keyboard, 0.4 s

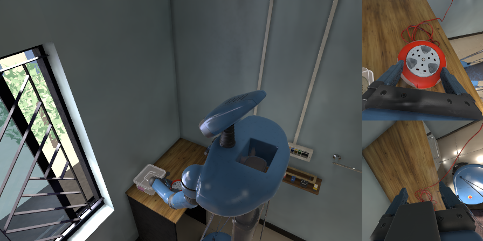R 162 1366 1397, -19 94 28, 69 33 -64, 82. L -140 1511 1233, 60 72 36, 51 0 -86, 94. Base. Camera 1571, -3 58 81, 100 6 0

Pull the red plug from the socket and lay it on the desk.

R> d92 r28 w15 i4 q1 l10 x27
